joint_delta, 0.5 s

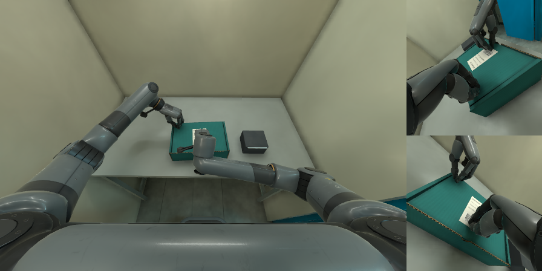R joints 32 30 -70 113 -1 -83 79, 480 18 102, 7 0 -100, 100 4 7, 0, tips 16 43 122, 24 51 124, 6 48 123, -14 43 57. L joints 43 36 -34 71 92 -80 -68, 597 143 105, -7 -10 -99, 4 99 -10, 0, tips 17 -42 121, 24 -54 126, 6 -49 123, -13 -42 57. Torso joints 753. Base. Head 0 54. Camera 122 0 678, 58 0 -81, 0 -100 0

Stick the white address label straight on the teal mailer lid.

R517457495459502494501500t501503499i500497499m500499500r500501498 L502497499492500499497500t500499500i500502500m500498502r500501504 B500500500
